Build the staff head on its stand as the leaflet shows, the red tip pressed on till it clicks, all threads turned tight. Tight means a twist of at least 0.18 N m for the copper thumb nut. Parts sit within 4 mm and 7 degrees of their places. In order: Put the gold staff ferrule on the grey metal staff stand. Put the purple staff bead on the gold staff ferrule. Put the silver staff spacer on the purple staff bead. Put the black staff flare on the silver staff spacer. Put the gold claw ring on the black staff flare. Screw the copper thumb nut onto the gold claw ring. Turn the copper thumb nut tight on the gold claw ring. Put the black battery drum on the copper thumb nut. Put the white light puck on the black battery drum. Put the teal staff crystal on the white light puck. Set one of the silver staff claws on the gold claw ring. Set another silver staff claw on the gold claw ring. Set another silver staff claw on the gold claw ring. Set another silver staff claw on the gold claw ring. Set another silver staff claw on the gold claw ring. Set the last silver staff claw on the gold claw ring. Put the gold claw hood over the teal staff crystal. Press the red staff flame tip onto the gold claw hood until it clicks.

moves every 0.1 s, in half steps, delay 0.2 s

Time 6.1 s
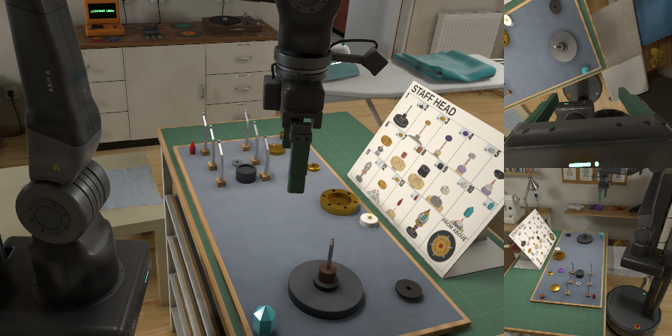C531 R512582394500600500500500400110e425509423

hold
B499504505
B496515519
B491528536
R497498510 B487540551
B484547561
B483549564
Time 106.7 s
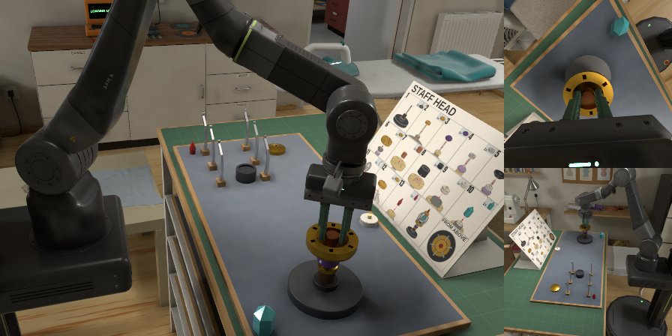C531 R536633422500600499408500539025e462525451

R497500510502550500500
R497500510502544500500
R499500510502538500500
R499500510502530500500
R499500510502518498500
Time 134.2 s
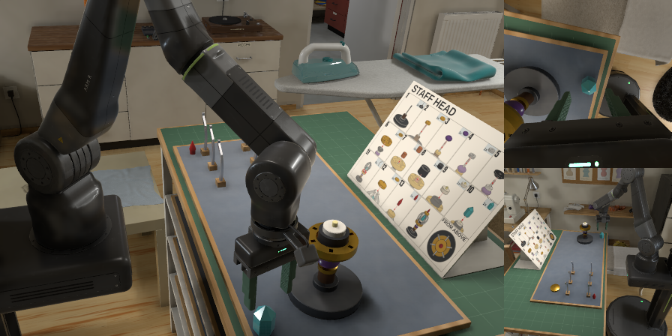C531 R507647398500600500417500445062e455523438

hold
R498514502
R498532502
R498548502
R496554502
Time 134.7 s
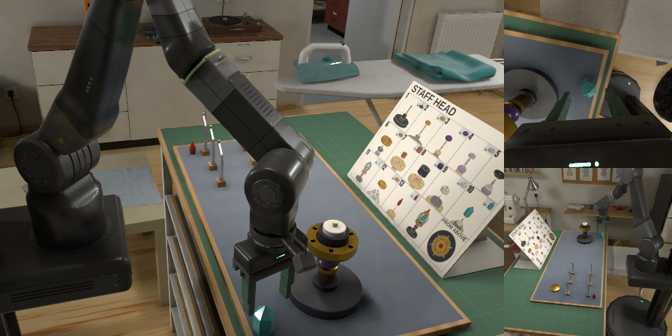C531 R507651398500600500417500445062e456524438

R496548502
R496534502
R498516502
hold
hold
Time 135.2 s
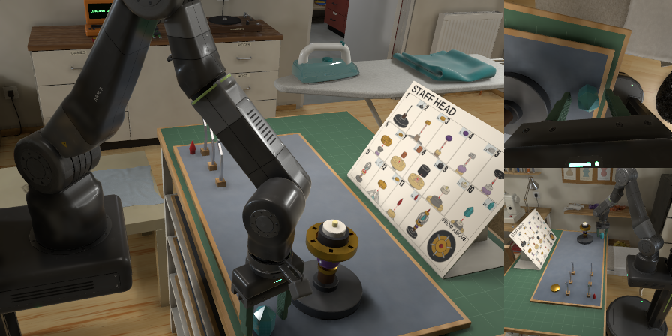C531 R507663398500600500417500445062e464530434

R498498500500498500460
R498498500500498500460
R498498502500500500460
R498498502
hold
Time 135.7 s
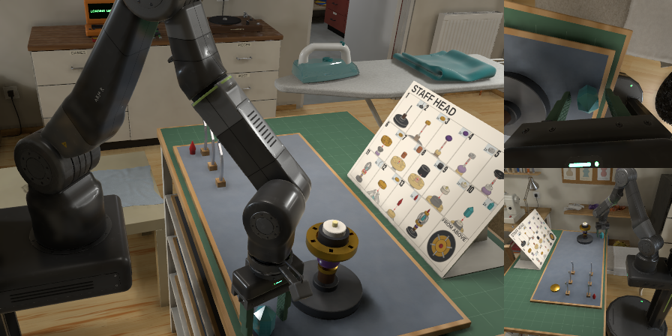C531 R507663398500600500417500444062e464530434

R498498500500500500460
R498498502500500500490
R498498502500500500490
R498498502498500500490
hold
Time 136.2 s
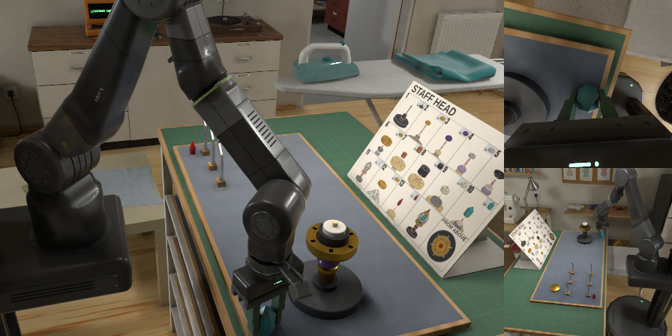C531 R507663398500600500417500444037e464530434

hold
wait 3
R498480502
R498458502
R498430502
R498412500
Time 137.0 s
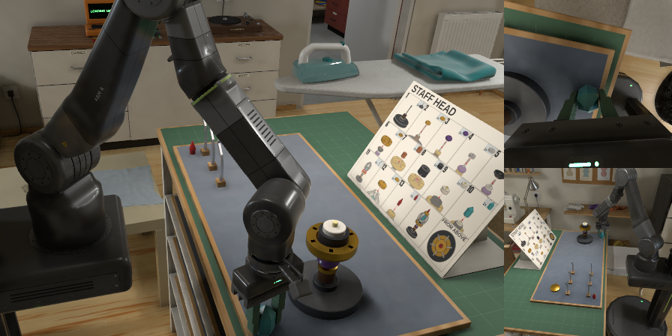C531 R507661398500600500417500444037e464529435

R500400502
R502396504
R513398515500496500500
R527406525500492500500
R548424543500486500500
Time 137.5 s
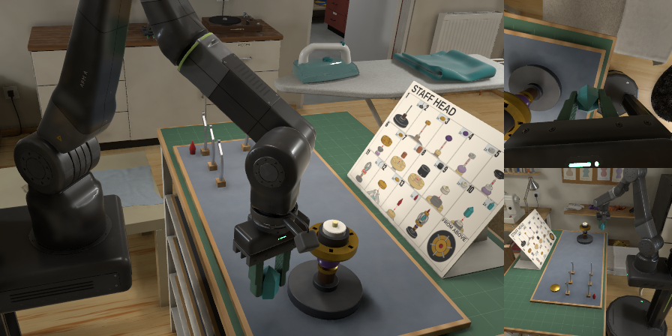C531 R507636399500600499417500444037e447519442

R563442553502482500500
R573460562502480500500
R575470564500480500500
R573478564500482500500
R565488558500484498500
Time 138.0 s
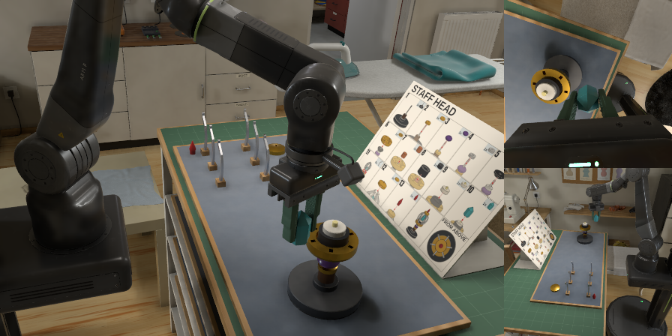C531 R521620409500600500425500434037e448518448

R546502540500488498500
R525512523500492500500
R509510511
hold
R496498500500500498500
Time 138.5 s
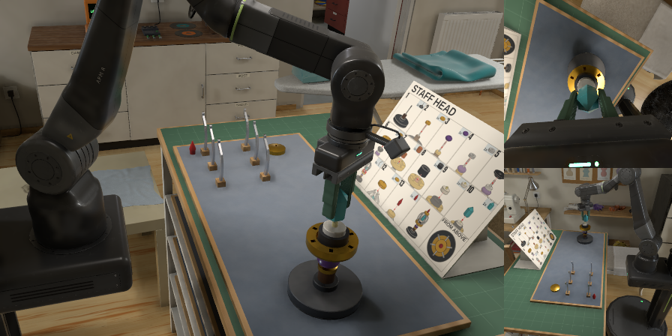C531 R536619422499600499434499424037e457522452

hold
hold
R498500502
R498502502
R498506502
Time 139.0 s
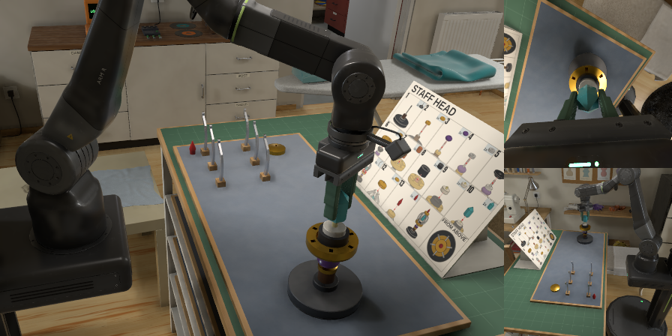C531 R536619422500600500435500424037e457522452

R498508500
R496510500
R496510502
R496508502
R498508502
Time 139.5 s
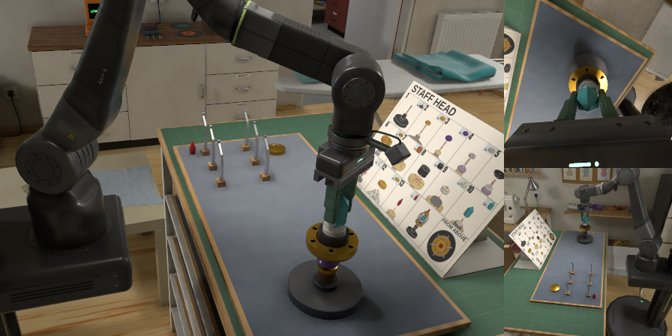C531 R536622422500600500434500424037e458523451

R498508500
hold
hold
R498498502
hold
hold
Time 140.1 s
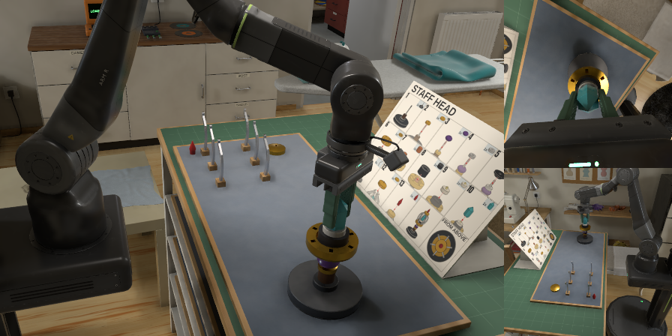C531 R536623422500600500434500424037e459523451

hold
R498498500500500500513
hold
hold
R496498502
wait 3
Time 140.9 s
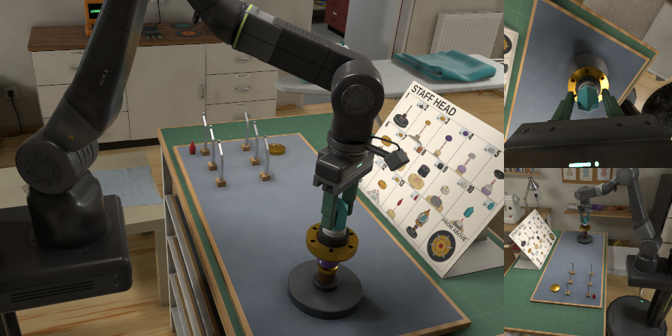C531 R536623422500600500434500424050e459523451

hold
R498480500
R496456502
R494428508
R493416520500502500500
R488430541500506500500
R481458565500510500480
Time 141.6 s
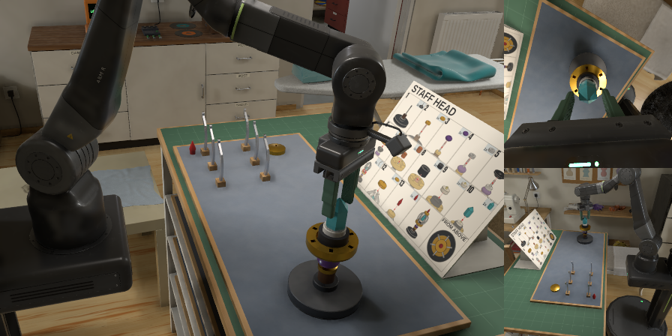C531 R536613423500600500434500425050e453520453

R475492587500514500500
R473518601500516500500
R470530607502516500500
R470532605502516500500
R470534605500516500500
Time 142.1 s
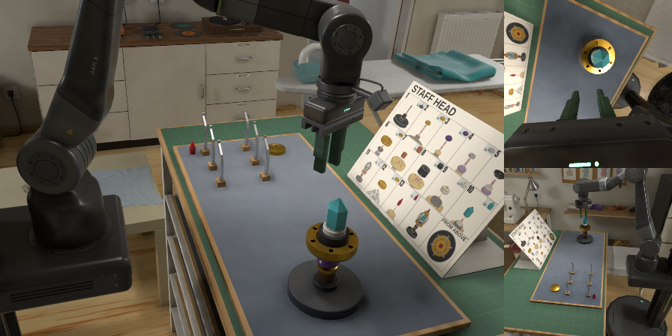C531 R531608444500600499426500433030e445516461

R470534605500516500500
R470534605502516500500
R470534605502516500500
R470534605502516500500
R470534605502516500500
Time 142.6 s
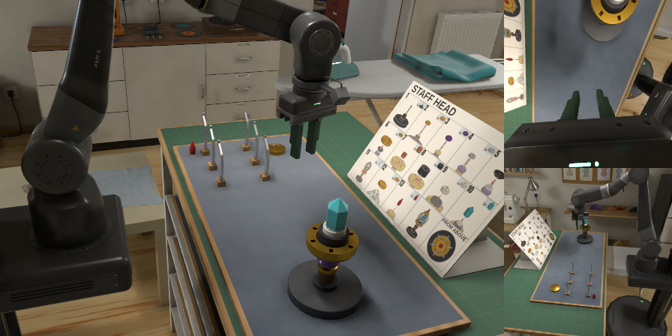C531 R524618472500600500417500445030e442516470

R471534603500516500500
R472534605500516498500
R470534605502516498500
R471534603502516500500
R473534597502516500500
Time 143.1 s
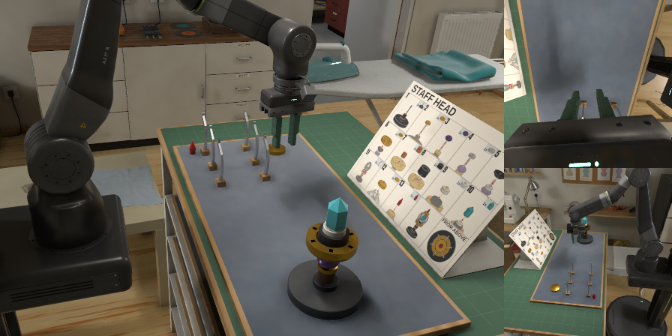C531 R518626497500600499410500456030e442517478

R475534591502514500500
R480530567502510500500
R488524541502506500500
R495512518
hold
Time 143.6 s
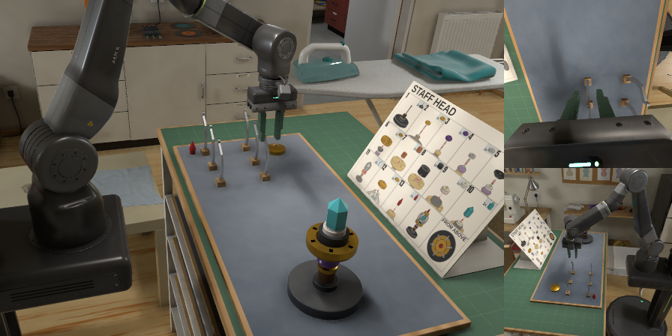C531 R511636523500600499405500469030e445521492

R498498498500500500500
hold
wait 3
R498498496
R500498494
hold
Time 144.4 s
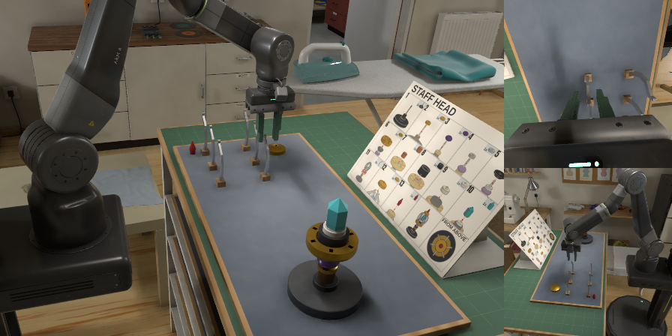C531 R511637524500600500405500470030e445522492

hold
hold
R498510500
R496522500
R496530498
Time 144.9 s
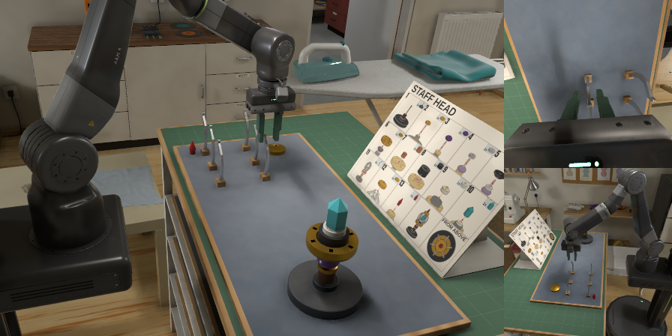C531 R511638524500600500405500470030e446522492

R498534498
R498530498
R498520500
R498508498
R498502498
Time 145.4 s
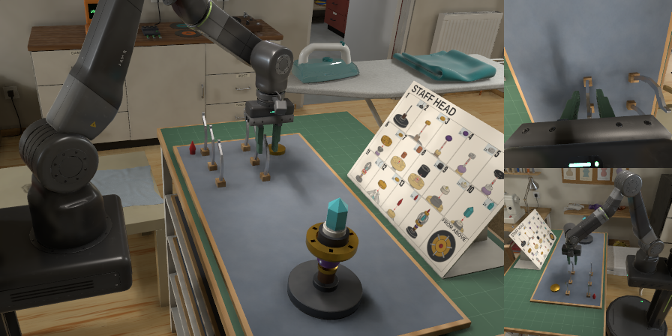C531 R511646524500600500405500470030e449524495

hold
R498498498500498500470
hold
hold
hold
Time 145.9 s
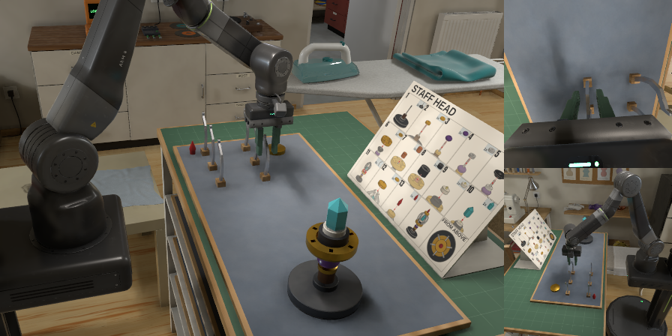C531 R511646524500600500405500469030e449525495

hold
hold
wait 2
R498486500
R498470500
R498450498
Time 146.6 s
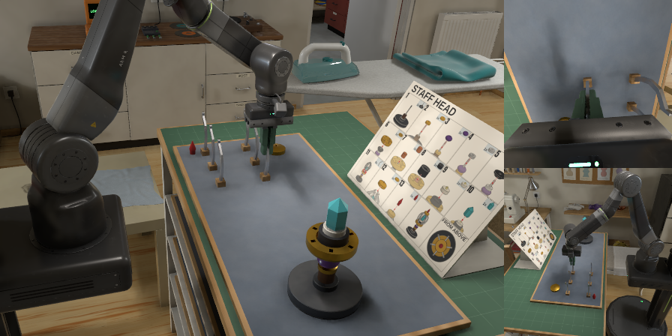C531 R511646524500600500405500469005e449525495

R498438494
R503436478500504500500
R508440456500506500500
R514442431500510500500
R519446413500512500500
